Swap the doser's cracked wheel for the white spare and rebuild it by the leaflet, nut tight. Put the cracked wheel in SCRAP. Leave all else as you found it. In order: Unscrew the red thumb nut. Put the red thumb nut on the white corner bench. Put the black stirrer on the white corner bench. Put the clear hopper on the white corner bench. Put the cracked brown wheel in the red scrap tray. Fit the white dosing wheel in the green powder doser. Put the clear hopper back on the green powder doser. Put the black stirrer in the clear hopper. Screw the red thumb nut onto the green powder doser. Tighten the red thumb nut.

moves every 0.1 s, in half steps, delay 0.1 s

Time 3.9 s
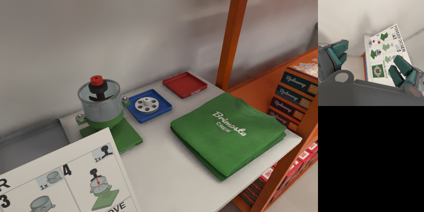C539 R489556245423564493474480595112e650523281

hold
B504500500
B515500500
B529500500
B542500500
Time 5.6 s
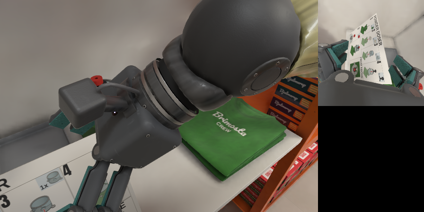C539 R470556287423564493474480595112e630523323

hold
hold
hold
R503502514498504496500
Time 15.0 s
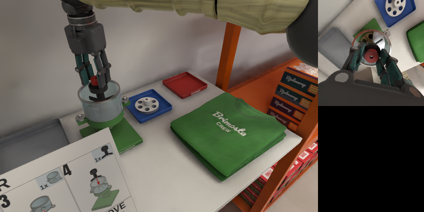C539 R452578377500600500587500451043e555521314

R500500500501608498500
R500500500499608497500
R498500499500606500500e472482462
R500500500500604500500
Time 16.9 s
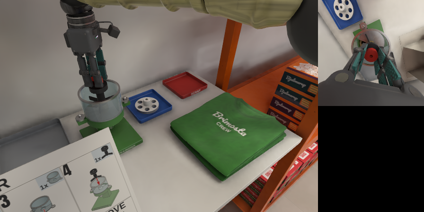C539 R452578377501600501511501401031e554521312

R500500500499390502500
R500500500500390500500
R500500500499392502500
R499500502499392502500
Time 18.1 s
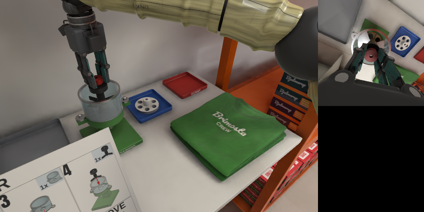C539 R452578377501600500563500578031e562536330

R497498501501390503500
R497498501501394503500e503518514
R497498501501396503500
R497498501502396501500
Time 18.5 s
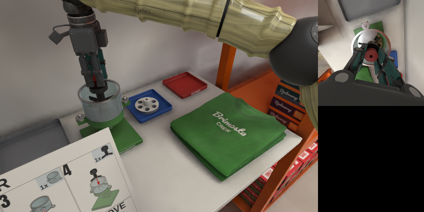C539 R452578377501600500478500597031e563542335

R497498501500396500500
R496498499499396502500
R497498498501396503500
R498498499502396501500
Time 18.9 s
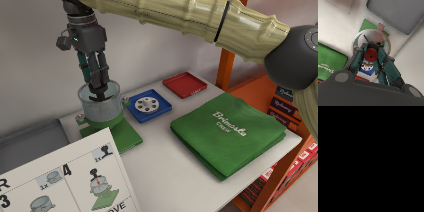C539 R452578378501600500415500553031e563547337

R498498499500396500500
R498498499499396502500
R498498499501398503500
R498498499502398501500
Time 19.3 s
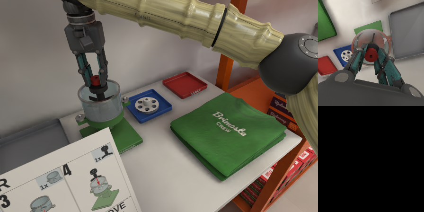C539 R452578378501600500401501487031e562550339

R498498499500396500500
R500498500499416502500
R500498500499456502500
hold
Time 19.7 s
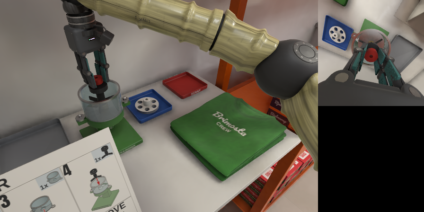C539 R452578377500600500434500425031e562553341

hold
R500498500500502500511
hold
R498500499499500502500
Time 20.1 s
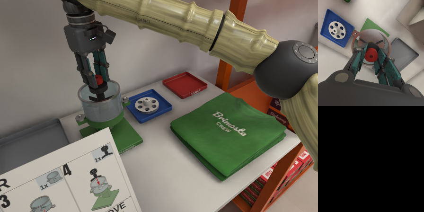C539 R452577378501600501438501422042e562553341

hold
R501500498500504500500e502490497
R501498498500540500500e505476489
R501498498500580500500
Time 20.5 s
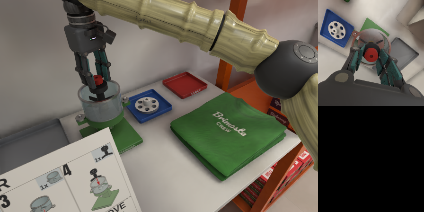C539 R452578378500600500437500422042e562553341

R500500500500598500500
R500500500500602500500
R501498498500604500500
R499498497499604502500
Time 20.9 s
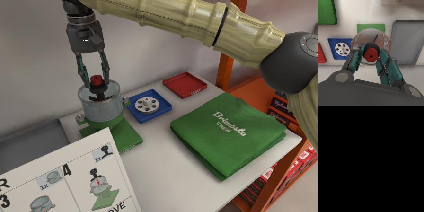C539 R452578378500600501401500489042e563547338

R498500499499602502500
R500500500498602499500
R500498500498604499500
R500498500500604500500
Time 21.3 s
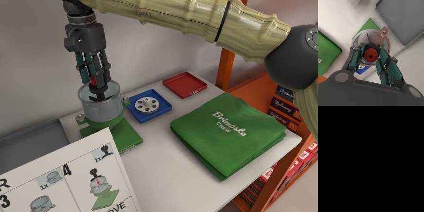C539 R452578378500600500421500562042e562543335

R500498500500604500500e502472482
R499500497500606500500
R499500497500608500500
R501500498500608500500
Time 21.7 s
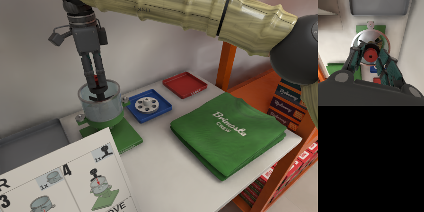C539 R452578377500600500489500599042e562538332

R502498501500608500500
R500498500500608500500
R498500499500608500500
R500500500500608500500
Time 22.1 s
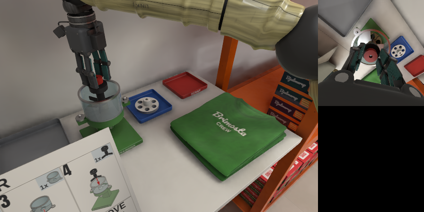C539 R452578378500600500557500582042e562534329

R501498498500608500500e492472473
R501498498500608500500
R499498497500608500500
R500500500500608500500
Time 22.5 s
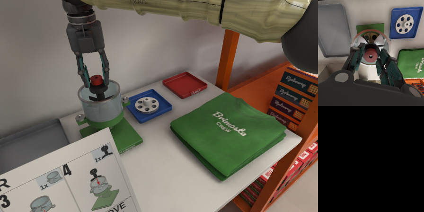C539 R452578377500600500600500504042e559527322

R500500500500608500500
R500498500500608500500
R498498499500608500500e482474466
R500500500500608500500
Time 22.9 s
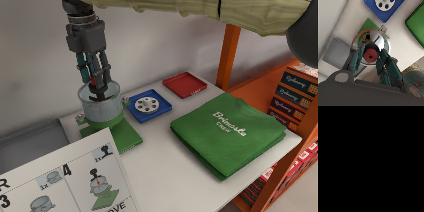C539 R452578378500600500571500430042e556523316

R501498498500608500500
R501500498500608500500
R500498500500588500500
R498500499500544500500
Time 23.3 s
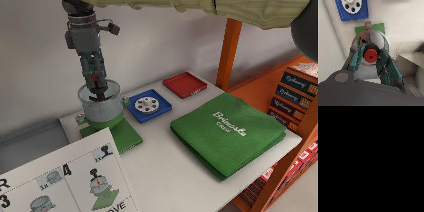C539 R453578377500600500499500400042e552518310

R500500500500512500500
hold
R500498500500498500478
R498498499
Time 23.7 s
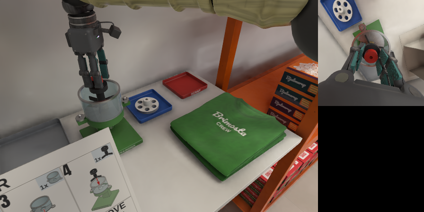C539 R453578378500600500487500401042e552518309

R500500500500500500500
hold
hold
hold
R500500500500454500500
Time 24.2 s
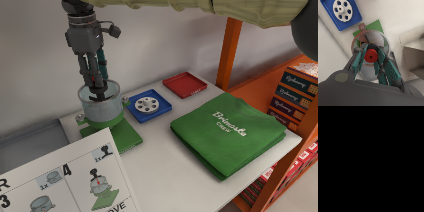C539 R453577378500600500488500401031e552518309

R500500500500410500500
R500500500500392500500
R500500500500392500500
R498500499500392500500
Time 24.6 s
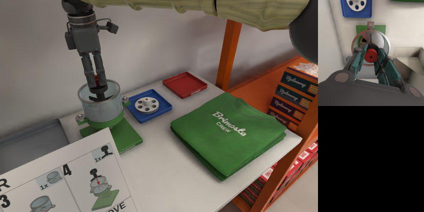C539 R453577378500600500540500408031e555521314

R499500497499392502500
R499498497499392502500
R501498498499392502500
R501498498499390502500
